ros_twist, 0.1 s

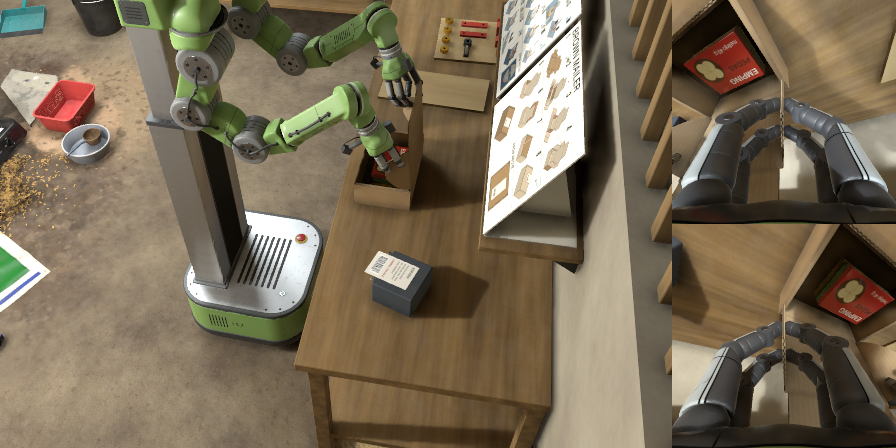R 524 -153 985, 39 16 -91, -46 89 -4, 0, tips 19 -6 147, 18 7 146, -18 7 146, -18 -7 146. L 526 101 985, 39 -16 -91, 46 88 4, 0, tips 19 4 146, 18 -9 146, -18 -8 146, -18 6 146. Base. Camera 728 -1455 2286, -18 63 -76, 97 23 -4

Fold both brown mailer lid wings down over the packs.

right_twist: {linear: {x: -0.058, y: 0.035, z: -0.031}, angular: {x: 0.16, y: -0.47, z: -1.05}}
right_gripper: {position: 0.000}
right_thumb: {thumb_x: 0.000, thumb_y: 0.000, thumb_z: 0.000}
right_index: {index_x: 0.000, index_y: 0.000, index_z: 0.000}
right_middle: {middle_x: 0.000, middle_y: 0.000, middle_z: 0.000}
right_ring: {ring_x: 0.000, ring_y: 0.000, ring_z: 0.000}
left_twist: {linear: {x: -0.052, y: -0.041, z: -0.031}, angular: {x: -0.19, y: -0.43, z: 1.06}}
left_gripper: {position: 0.000}
left_thumb: {thumb_x: 0.000, thumb_y: 0.000, thumb_z: 0.000}
left_index: {index_x: 0.000, index_y: 0.000, index_z: 0.000}
left_middle: {middle_x: 0.000, middle_y: 0.000, middle_z: 0.000}
left_ring: {ring_x: 0.000, ring_y: 0.000, ring_z: 0.000}
cmd_vel: {linear: {x: 0.000, y: 0.000}, angular: {z: 0.00}}
